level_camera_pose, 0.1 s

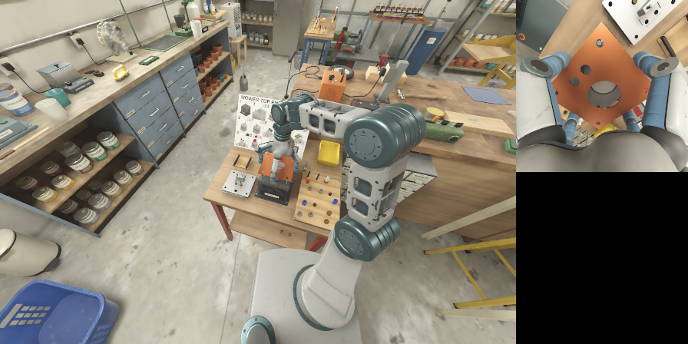R 86 574 474, 0 100 0, 31 0 95, 127, tips 0 -77 158, 76 0 158, 0 69 158, -78 0 158. Base. Camera 748, 0 80 60, 100 0 0
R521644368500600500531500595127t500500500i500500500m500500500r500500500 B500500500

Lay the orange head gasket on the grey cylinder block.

R521645368500600500531500595112t500505501i491500501m500492501r509500501
